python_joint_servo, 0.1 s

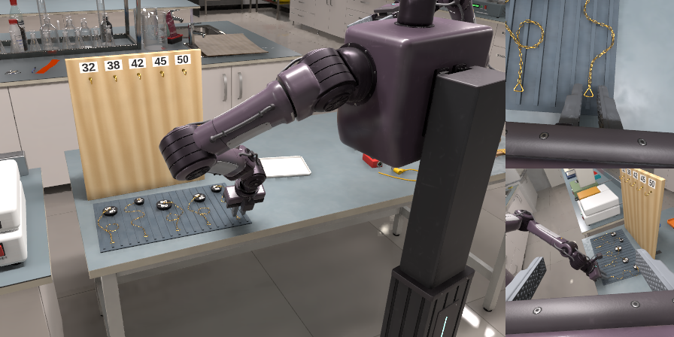R joints 20 56 39 142 -79 39 -75, 335 -151 1383, 31 89 -34, 91 -38 -17, 110. L joints 38 58 -84 110 -20 -43 -90, 435 180 856, 47 -12 -87, -25 -97 0, 17. Torso joints 858. Base. Camera -581 857 1617, 73 -52 -45, -57 -82 2
right.servo_j([0.348, 0.981, 0.678, 2.470, -1.383, 0.673, -1.316])
right.gripper.move(0.110)
left.servo_j([0.665, 1.020, -1.472, 1.911, -0.351, -0.747, -1.568])
left.gripper.move(0.017)
torso.move(0.858)
base.move(0.000, 0.000, 0.000)

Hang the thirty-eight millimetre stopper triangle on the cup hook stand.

left.servo_j([0.664, 1.014, -1.474, 1.902, -0.344, -0.744, -1.573])
